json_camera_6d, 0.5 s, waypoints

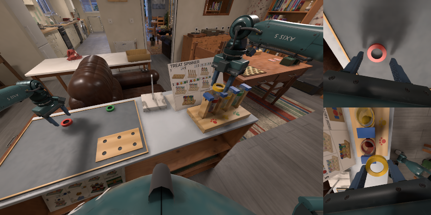R 255 -94 475, 0 74 67, 53 57 -63, 52. L -560 64 607, 1 72 69, -19 68 -71, 68. Base. Camera 1346, 0 -74 -67
{"right": {"position": [0.255, -0.094, 0.475], "rotation": [0.847, -0.356, 0.394, 0.531, 0.571, -0.627], "gripper": 0.052}, "left": {"position": [-0.560, 0.064, 0.607], "rotation": [0.981, 0.122, -0.148, -0.191, 0.679, -0.709], "gripper": 0.068}, "base": [0.000, 0.000, 0.000]}

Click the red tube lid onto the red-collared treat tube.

{"right": {"position": [0.255, -0.094, 0.475], "rotation": [0.847, -0.356, 0.394, 0.531, 0.570, -0.627], "gripper": 0.042}, "left": {"position": [-0.559, 0.085, 0.629], "rotation": [0.982, 0.123, -0.147, -0.191, 0.685, -0.703], "gripper": 0.068}, "base": [0.000, 0.000, 0.000]}
